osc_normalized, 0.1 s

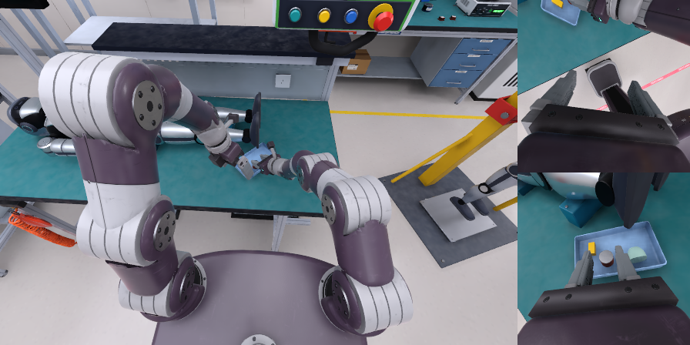R 612 41 78, 60 55 -58, 68 -73 0, 41. L 403 97 312, 6 -27 -96, -54 -82 20, 94. Camera 15 5 876, 55 3 -83, 6 -100 0

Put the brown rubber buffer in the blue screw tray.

[-0.069, -0.061, 0.098, -0.001, -0.002, 0.003, -0.58, 0.000, 0.000, 0.000, 0.000, 0.000, 0.000, -1.00]
